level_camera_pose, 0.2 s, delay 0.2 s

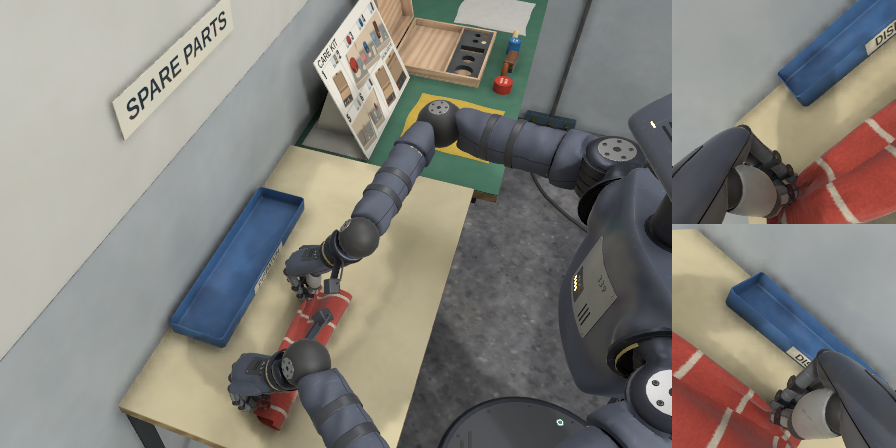R -62 978 723, -1 100 0, -95 -1 30, 0, tips 15 39 125, 22 50 125, 4 48 126, -13 47 122, -28 49 109. L -133 974 507, -1 100 1, 92 1 -40, 0, tips 15 -39 125, 23 -51 126, 3 -49 126, -12 -47 122, -27 -49 109. Base. Camera 1015, 0 73 69, 100 0 0
R484745431499600500405499530000t500500500i500500500m500500500r500500500l500500500 L467744377499600501592501460000t500500500i500500500m500500500r500500500l500500500 B500500500

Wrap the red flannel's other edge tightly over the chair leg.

R484745431499600500405499530025t500486499i499518501m500521500r500521501l499519501 L466745377499600501592501460025t499514499i498483500m501482499r499478501l500480500
